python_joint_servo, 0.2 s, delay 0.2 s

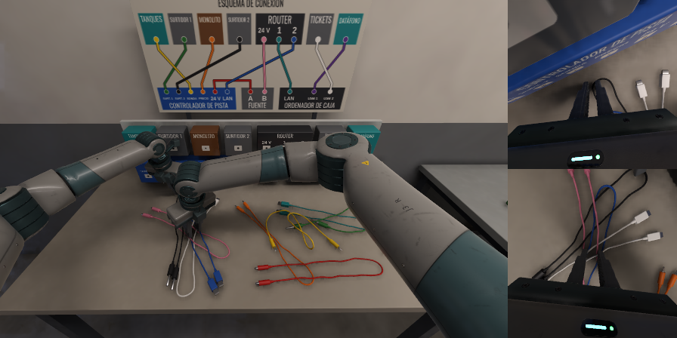R joints 89 -4 -103 85 79 -66 47, 581 197 22, 18 18 -97, 72 -70 0, 24. L joints 74 38 -77 74 73 -76 19, 775 298 15, 24 -7 -97, -28 -96 0, 14. Torso joints 648. Base. Head 0 36. Camera 140 1 590, 81 0 -59, 0 -100 0
right.servo_j([1.554, -0.067, -1.800, 1.487, 1.379, -1.157, 0.821])
right.gripper.move(0.024)
left.servo_j([1.295, 0.670, -1.338, 1.298, 1.265, -1.322, 0.326])
left.gripper.move(0.014)
torso.move(0.648)
base.move(0.000, 0.000, 0.000)
head.move(-0.002, 0.628)

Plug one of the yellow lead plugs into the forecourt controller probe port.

right.servo_j([1.552, -0.068, -1.802, 1.485, 1.378, -1.157, 0.819])
left.servo_j([1.291, 0.670, -1.337, 1.294, 1.265, -1.319, 0.323])
